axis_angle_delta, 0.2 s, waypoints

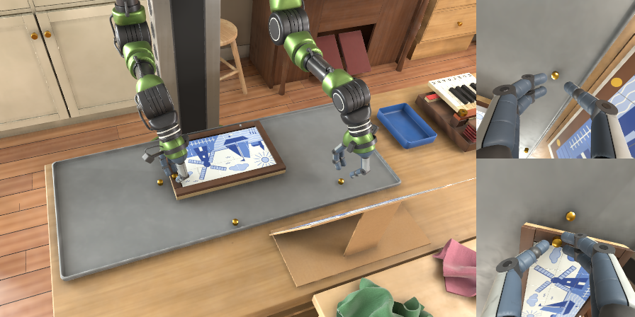R 518 -207 817, -6 -2 -100, -94 -34 6, 19, tips 0 -18 146, 12 17 146, -12 17 147. L 665 267 831, -5 -2 -100, 94 34 -5, 26, tips 0 22 146, 12 -21 147, -12 -21 146. Base. Camera 1275 -333 1704, -63 26 -73, 35 94 4

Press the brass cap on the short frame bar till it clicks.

right position: 0.0 0.0 -0.5; gripper: 1.9; thumb: 0.0 0.0 0.0; index: 0.0 0.0 0.0; middle: 0.0 0.0 0.0
left position: 0.0 0.0 0.0; gripper: 2.6; thumb: 0.0 0.0 0.0; index: 0.0 0.0 0.0; middle: 0.0 0.0 0.0
base: 0.0 0.0 0.0
